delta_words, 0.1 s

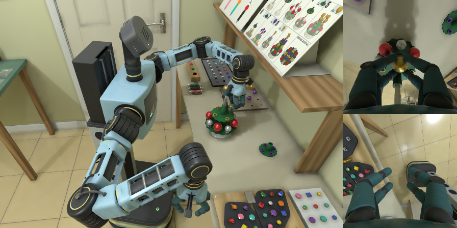R 55 664 339, 0 100 0, -98 0 19, 32, tips 19 -24 131, 19 24 131, -19 23 131, -19 -24 131. L 280 671 828, -7 100 -7, 47 -3 -88, 11, tips 18 15 129, 19 -13 129, -19 -12 129, -19 13 129. Base. Camera 1601, 0 65 76, 100 0 0

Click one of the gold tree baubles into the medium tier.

R right 0 tipaway 0 close 1t500501500i500500500m500500500r500500500 L down 11 away 1 tipaway 0 close 11t500493497i501513494m501509497r501487495 B500500500
